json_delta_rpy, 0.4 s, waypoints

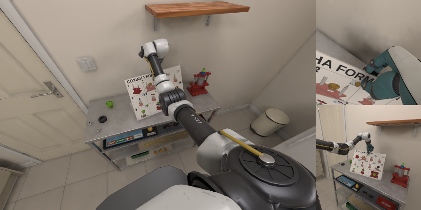R 677 -328 255, -13 2 -99, 98 -17 -13, 0, tips 16 42 123, 24 53 126, 6 57 123, -10 43 56, -22 42 51. Base. Head -27 48. Camera 65 -40 698, 59 -30 -75, -45 -89 0

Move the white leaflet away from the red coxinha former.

{"arm": {"position": {"x": 3.8, "y": 0.0, "z": -3.0}, "rotation": {"roll": 0.2, "pitch": 1.2, "yaw": 0.2}, "thumb": {"thumb_x": 4.2, "thumb_y": 15.7, "thumb_z": -6.5}, "index": {"index_x": -3.7, "index_y": -12.7, "index_z": -5.6}, "middle": {"middle_x": -0.6, "middle_y": -6.9, "middle_z": -3.1}, "ring": {"ring_x": -0.1, "ring_y": 0.2, "ring_z": -0.1}, "little": {"little_x": 0.4, "little_y": 0.0, "little_z": -0.1}}, "base": {"forward": 0.0, "left": -0.1, "turn_left": 0.0}}
